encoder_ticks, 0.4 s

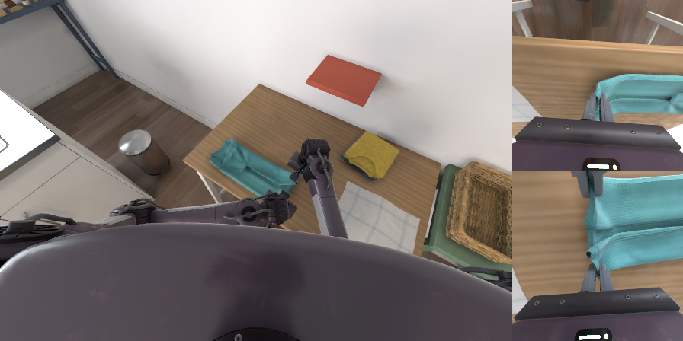R joints 2 -3 -12 96 7 -95 34, 461 -130 56, 3 6 -100, 48 88 7, 7. L joints 21 22 -79 106 -1 -74 53, 352 -67 58, 44 -16 -88, 47 88 7, 6. Torso joints 816. Base. Camera 118 6 728, 46 5 -88, 10 -99 0
2066,2017,1914,3135,2123,967,2432,7,2289,2294,1146,3250,2042,1203,2656,6,816,0,0,2048

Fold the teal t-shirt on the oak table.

2108,2036,1868,3147,2133,897,2468,4,2216,2306,1262,3314,1981,1189,2623,6,816,0,0,2048
